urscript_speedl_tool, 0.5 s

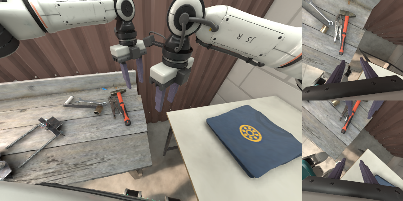R 52 281 259, -4 100 5, 72 0 69, 56. L -75 282 393, 4 100 -5, 72 0 69, 59. Base. Head 8 46. Camera 503, 0 72 70, 100 0 0

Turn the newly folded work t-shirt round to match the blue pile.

speedl(in_tool([-0.002, 0.000, 0.000, 0.00, 0.00, 0.00]), a=5) # right
rq_move(143) # right
speedl(in_tool([0.000, 0.000, 0.000, 0.00, 0.00, 0.00]), a=5) # left
rq_move(137) # left
set_base([0.000, 0.000, -0.526])
set_head([0.00, 0.00])
